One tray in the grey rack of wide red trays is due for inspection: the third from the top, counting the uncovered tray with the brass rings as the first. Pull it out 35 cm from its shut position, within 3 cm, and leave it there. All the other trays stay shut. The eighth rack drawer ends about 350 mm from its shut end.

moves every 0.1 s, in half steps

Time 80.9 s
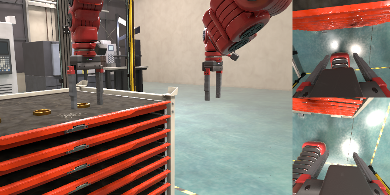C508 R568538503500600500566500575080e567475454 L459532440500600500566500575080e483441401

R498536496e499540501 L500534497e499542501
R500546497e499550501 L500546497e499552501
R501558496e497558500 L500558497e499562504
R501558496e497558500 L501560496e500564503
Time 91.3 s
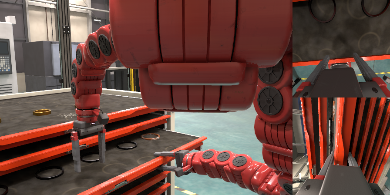C508 R513596492427521565516598486040e588580404 L459579440500600500566500575080e482488401

R576494434501500501500
R576494434
R573494437
R568494440
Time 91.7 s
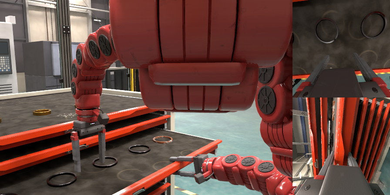C508 R527596479427522564516598486040e597580389 L459579440500600500566500575080e482488401

R558492450
R546492461
R531492474
R520492483
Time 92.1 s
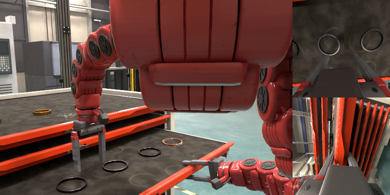C508 R536596471427522564516598486040e599579378 L459578440500600500566500575080e482488401

R512492492
R507492495
R505492497
hold
hold
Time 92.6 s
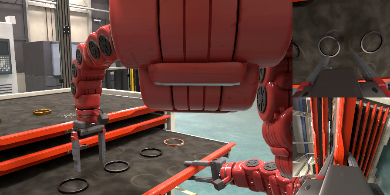C508 R537596470427521564516598486040e599579377 L459579440500600500566500575080e483488401

R500496497500500500500
hold
hold
hold
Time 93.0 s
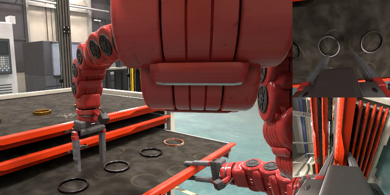C508 R537596470427522565516598486040e599579377 L459578440500600500566500575080e483488401

R500498497
hold
hold
hold
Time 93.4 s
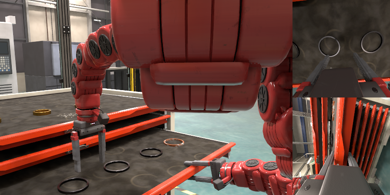C508 R537596470427522565516598485040e599579378 L459578439500600500566500575080e482488401

R500498497500500500522
hold
hold
hold
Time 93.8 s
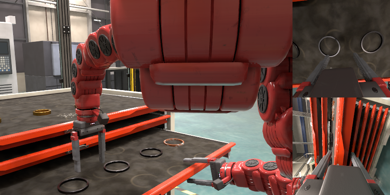C508 R537596470427522565516598485062e599579377 L459578439500600500566500575080e482488401

R501496499501500501518
R512490489503500503500
R527486479
R543482464
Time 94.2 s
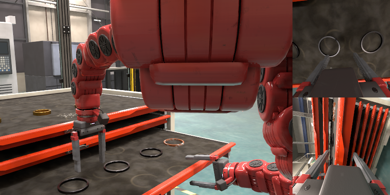C508 R540595468427521565515598486080e599579375 L459578440500600500566500575080e482488401

R554480452
R559480443
R559480443
R548482452
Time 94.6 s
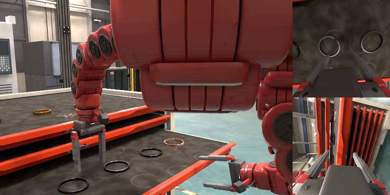C508 R551592459427521566516598486080e600577366 L459578439500600500566500575080e482488401

R538486464
R522490479
hold
hold
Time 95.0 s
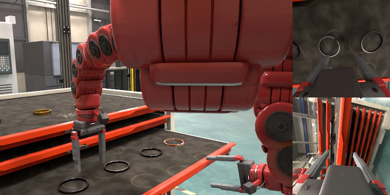C508 R554591456427521565515598486080e601576361 L459578440500600500566500575080e482488401

hold
hold
hold
hold
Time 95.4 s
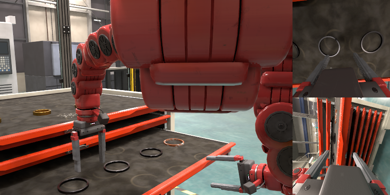C508 R554591456427520565515598486080e601576362 L459578440500600500566500575080e482488401

hold
hold
hold
hold
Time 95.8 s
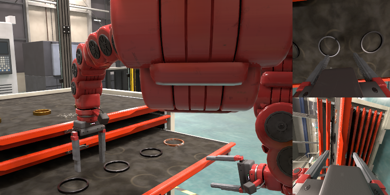C508 R554591456427520565515598486080e601576362 L459578440500600500566500575080e482488401

done
